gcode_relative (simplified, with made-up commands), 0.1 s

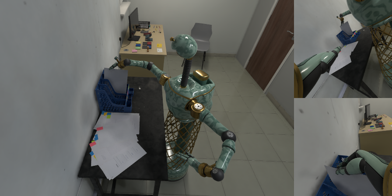R 379 -592 349, 80 -26 -54, -43 -88 -21, 0, tips 14 32 106, 19 41 105, 4 42 106. L 259 380 214, -5 -30 -95, -41 87 -26, 24, tips 46 -87 62, 22 -118 85, 3 -129 85. Camera 696 653 1102, -37 -66 -66, -88 47 2

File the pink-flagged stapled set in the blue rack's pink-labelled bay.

T1 G91 G1 X5.7 Y-3.2 Z-8.7 A0.4 B1.1 C0.0 S0.0
